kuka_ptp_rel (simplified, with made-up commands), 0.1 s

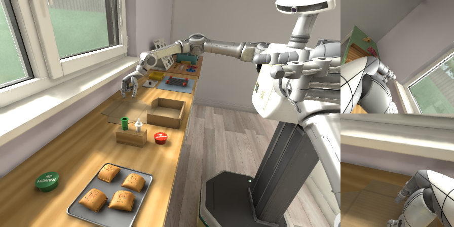R joints 87 38 -93 59 -74 36 -131, 785 -12 70, -13 49 -86, 98 -3 -17, 22, tips 14 24 134, 16 78 135, 7 47 80, -11 44 71. L joints -10 55 93 141 -119 95 -74, 310 557 426, 100 -6 -7, -6 -100 1, 73, tips 9 10 133, 17 -111 135, 6 -47 81, -11 -43 72. Torso joints 644. Base. Camera 400 825 468, 15 -86 -48, -98 -21 7

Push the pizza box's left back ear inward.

R: GRIP(22.6)
L: PTP_REL {A1 0.04, A2 -0.05, A3 -0.19, A4 0.10, A5 -0.14, A6 -0.05, A7 0.08}
L: GRIP(73.0)
